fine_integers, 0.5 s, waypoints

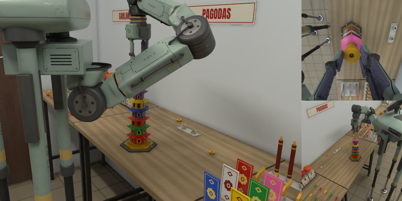R 379 270 353, 0 0 -100, 87 49 0, 35. Base. Camera 347 -834 507, 7 96 -27, 100 -7 1
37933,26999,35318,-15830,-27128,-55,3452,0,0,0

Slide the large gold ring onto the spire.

37934,26997,32012,-15836,-27125,-63,149,-1,-4,0
